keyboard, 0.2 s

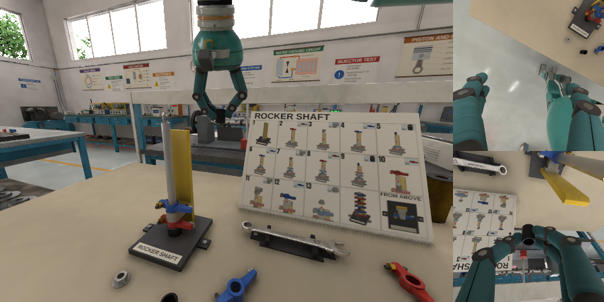R -13 11 383, 2 90 44, -99 -4 13, 14, tips 0 -17 145, 12 14 147, -12 14 146. L -366 -60 102, -1 100 0, 100 1 7, 126, tips 0 75 145, 12 -74 147, -12 -74 147. Base. Head 5 15. Camera 283, 0 26 97, 100 0 0

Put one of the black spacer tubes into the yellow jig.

R> a42 r23 s26 e6 x14
